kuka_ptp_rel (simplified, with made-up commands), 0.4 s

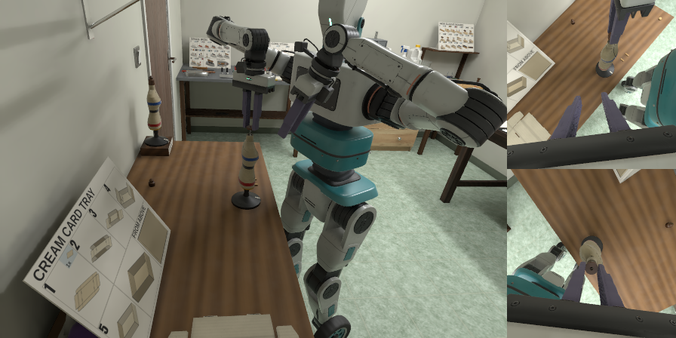R joints 116 30 -91 119 -64 89 64, 325 -79 302, 0 1 -100, 42 -91 -1, 26. L joints 114 57 -76 130 -63 83 14, 327 121 360, 16 -35 -92, -91 -42 0, 42. Torso joints 404. Base. Camera 821 744 667, -47 -74 -48, -86 50 7

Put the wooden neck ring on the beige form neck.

R: PTP_REL {A1 -0.23, A2 0.03, A3 -0.17, A4 0.08, A5 -0.32, A6 -0.17, A7 -0.02}
R: GRIP(0.4)
